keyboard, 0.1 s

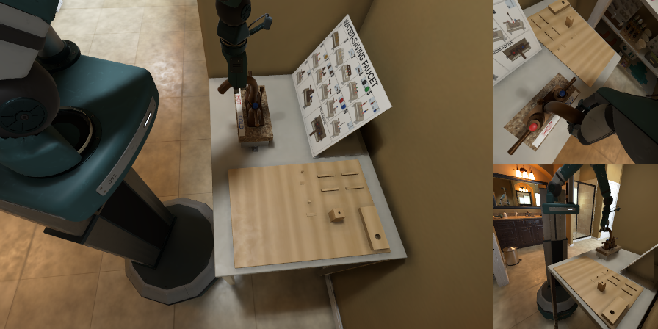R -12 544 580, -5 81 59, 4 59 -81, 0, tips 15 45 121, 24 55 124, 6 53 122. Base. Camera 772, 2 88 47, 100 -2 0

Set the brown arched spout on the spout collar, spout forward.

> thumb 0 -1 1
